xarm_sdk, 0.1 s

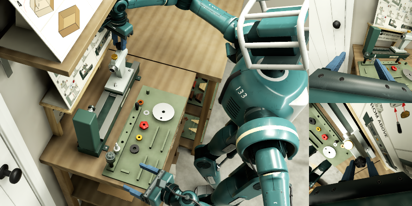R 544 -282 276, 0 0 -100, 80 -60 0, 33. L 445 257 196, 83 -49 -26, -51 -86 -1, 86. Base. Camera 406 776 1324, -1 -59 -80, -100 -3 4
right.set_servo_cartesian([543.6, -282.0, 276.1, -179.9, 0.0, 52.9])
right.set_gripper_position(252)
left.set_servo_cartesian([444.9, 256.9, 196.4, -176.8, -74.8, -33.9])
left.set_gripper_position(664)
base.move(0.0, 0.0, 0.0)

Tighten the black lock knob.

right.set_servo_cartesian([544.1, -281.1, 276.1, -180.3, -0.4, 51.0])
right.set_gripper_position(207)
left.set_servo_cartesian([445.0, 257.1, 196.4, -176.9, -74.8, -33.8])
